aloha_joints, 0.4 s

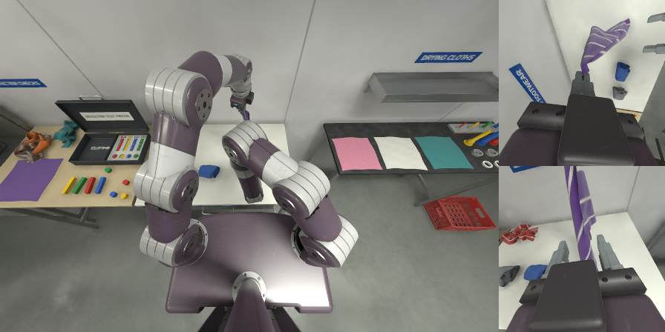R joints -46 47 28 120 39 -84 10, 441 3 1102, 95 8 -31, 9 -100 0, 56. L joints -20 33 2 81 -9 47 -85, 572 32 1270, 32 0 -95, -89 34 -30, 2. Torso joints 903. Base. Head 0 60. Camera 10 1 1762, 50 0 -87, 0 -100 0
[-0.347, 0.580, 0.033, 1.406, -0.159, 0.818, -1.484, 0.02, -0.801, 0.817, 0.496, 2.095, 0.678, -1.467, 0.172, 0.60, 0.903, 0.000, 0.000, 0.000, 0.000, 1.048]

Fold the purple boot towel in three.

[-0.350, 0.583, 0.032, 1.401, -0.159, 0.821, -1.481, 0.03, -0.799, 0.817, 0.497, 2.096, 0.675, -1.468, 0.172, 0.60, 0.903, 0.000, 0.000, 0.000, 0.000, 1.048]
